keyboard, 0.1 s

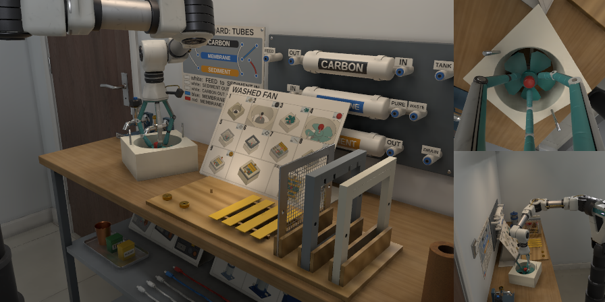R -227 435 1359, 0 100 0, -69 0 -73, 44, tips 0 -28 199, 24 15 199, -24 15 200. Base. Camera 513, 0 32 95, 100 1 0

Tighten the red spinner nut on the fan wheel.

> x1
